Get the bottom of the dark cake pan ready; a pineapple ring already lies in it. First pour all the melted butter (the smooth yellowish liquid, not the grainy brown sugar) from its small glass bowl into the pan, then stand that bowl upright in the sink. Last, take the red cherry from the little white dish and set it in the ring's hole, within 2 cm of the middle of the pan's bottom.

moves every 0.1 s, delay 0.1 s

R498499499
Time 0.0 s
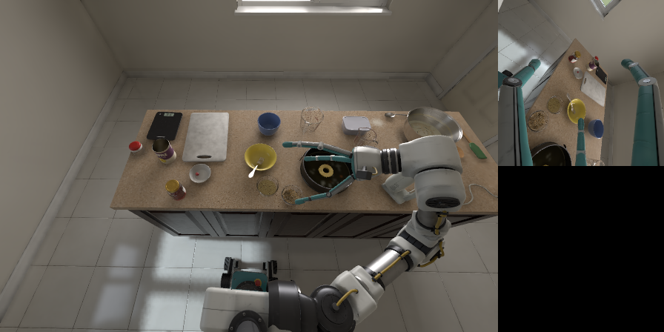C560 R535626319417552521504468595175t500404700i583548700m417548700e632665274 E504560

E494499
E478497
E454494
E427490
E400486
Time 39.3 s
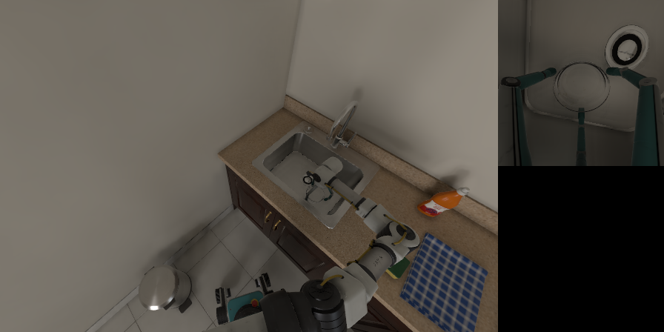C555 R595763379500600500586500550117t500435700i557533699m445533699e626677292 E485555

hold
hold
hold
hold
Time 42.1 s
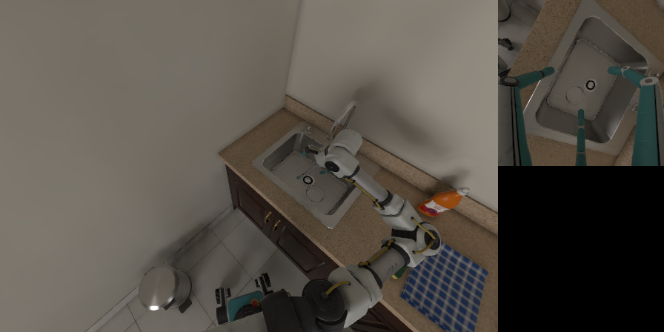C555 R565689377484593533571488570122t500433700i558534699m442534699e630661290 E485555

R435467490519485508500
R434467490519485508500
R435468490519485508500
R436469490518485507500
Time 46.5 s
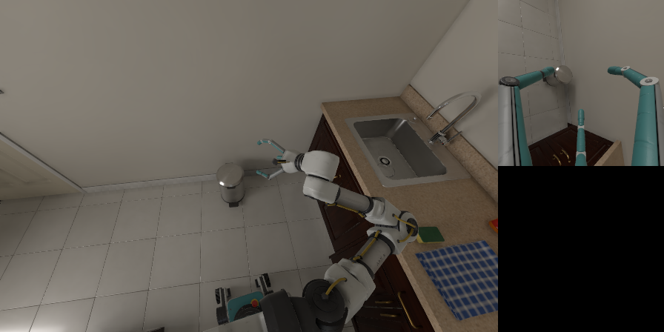C555 R517664372451564558546462580122t500433700i558534699m442534699e623667301 E485555

B424516551
B424516551
B425516551
B426515550
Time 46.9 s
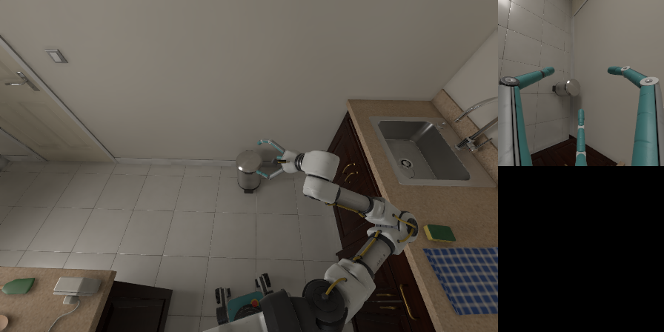C555 R517664373451565559546462580122t500433700i558534699m442534699e622667299 E485555

B427515549
B428515548
B430515547
B432514546
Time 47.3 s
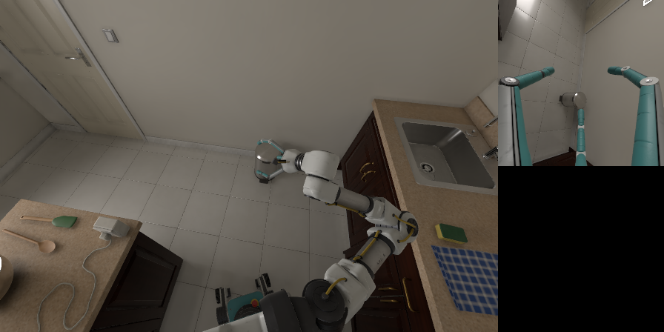C555 R517664373451564558546462580122t500433700i558534699m442534699e623667301 E485555

B434514545
B437514543
B439514541
B442513539
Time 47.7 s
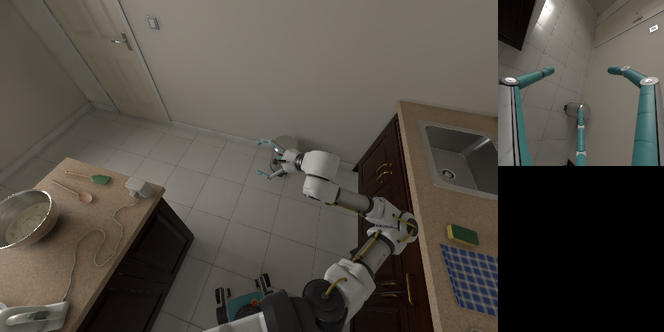C555 R517664373451564559546462580122t500433700i558534699m442534699e623667301 E485555

B444512537
B447511535
B451511534
B454510532
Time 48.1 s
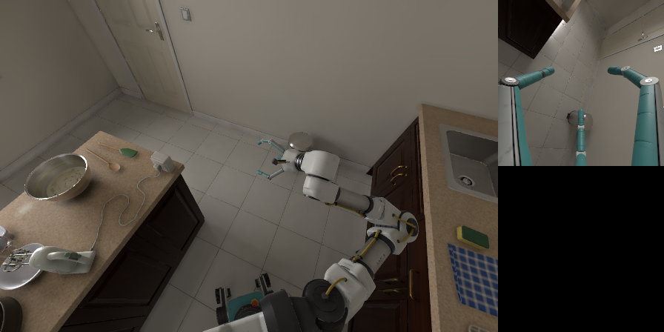C555 R517664373451564559546462580122t500433700i558534699m442534699e623667301 E485555

B457510529
B461509526
B465509524
B469507522
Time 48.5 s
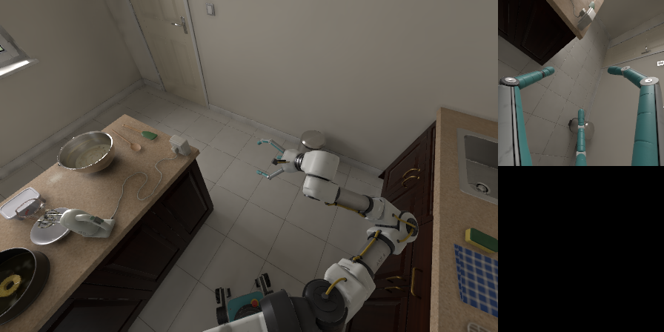C555 R516664373451564559546462580122t500433700i558534699m442534699e623667302 E485555

B472507519
B476506516
B480505513
B485503510
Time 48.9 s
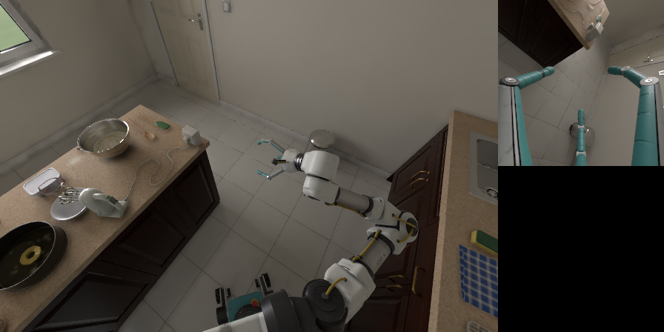C555 R516664373451564559546462580122t500433700i558534699m442534699e623667301 E485555

B489503508
B493502505
hold
B499502502
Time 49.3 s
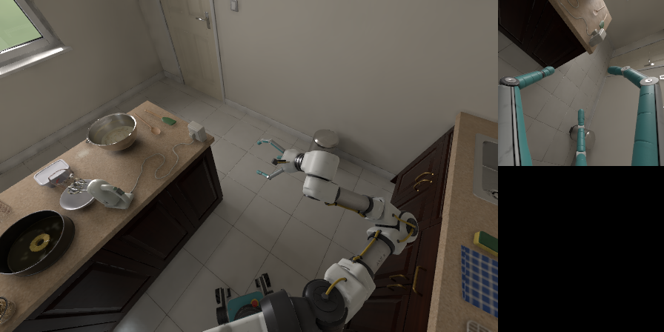C555 R516664373451564559546462580122t500433700i558534699m442534699e623667301 E485555

B500507504
B500514508
B501521511
B501527514
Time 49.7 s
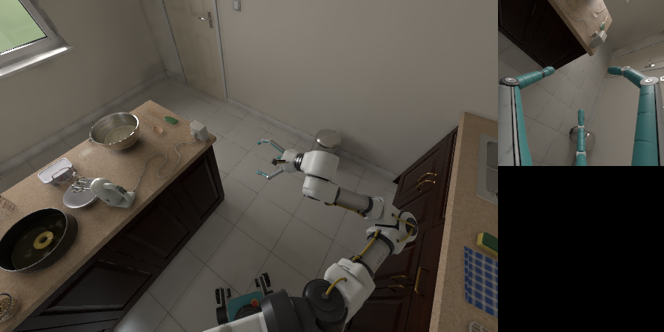C555 R515664372450564558546463580122t500433700i558534699m442534699e620667301 E485555

B501532517
B500537521
B500542524
B500547527
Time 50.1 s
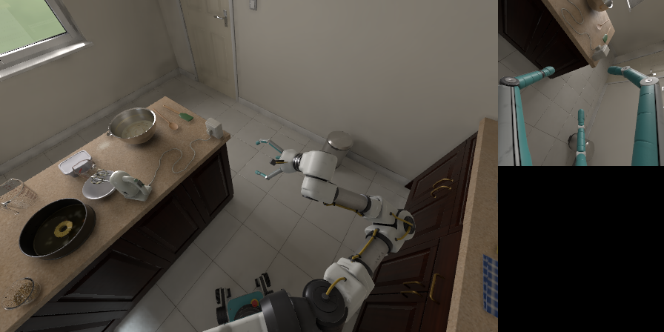C555 R514664372451564558546462580122t500433700i558534699m442534699e619667302 E485555

B501552529
B501557531
B500561533
B500564536
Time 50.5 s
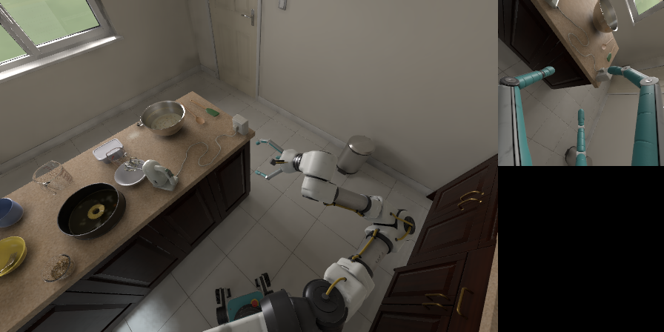C555 R514664372451564558546462580122t500433700i558534699m442534699e615667303 E485555

B500567538
B500570539
B499572540
B499574541
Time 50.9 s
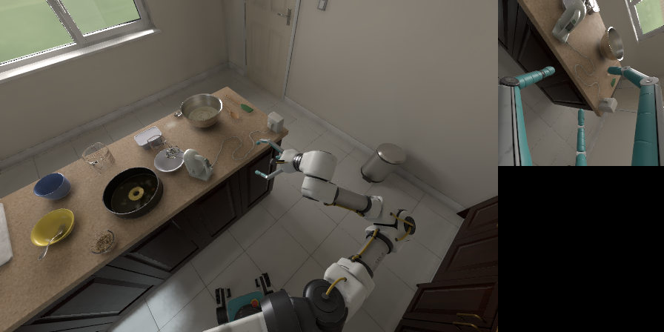C555 R515664372451564558546462580122t500433700i558534699m442534699e615667303 E485555

B499575542
B500576543
B500576543
B500576542
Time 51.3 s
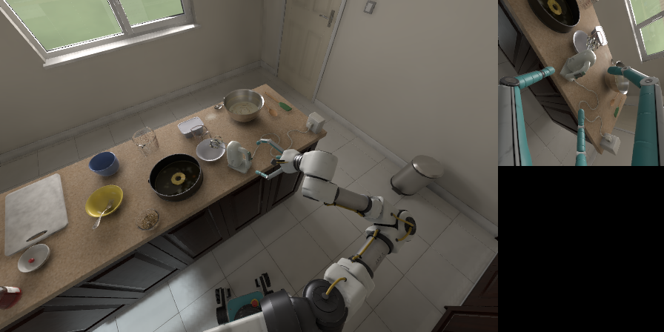C555 R515664372451564558546462580122t500433700i558534699m442534699e621667302 E485555

B499576542
B499574541
B499572540
B500570539
